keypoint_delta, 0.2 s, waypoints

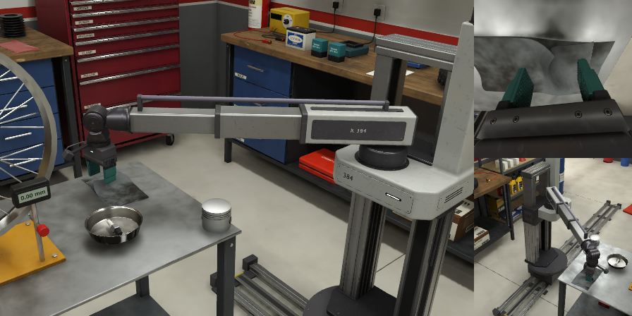R -397 729 1406, 0 100 0, -77 0 63, 67. Base. Camera 775, 1 43 90, 100 -3 0

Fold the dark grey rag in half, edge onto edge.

R500515500500501500500500500
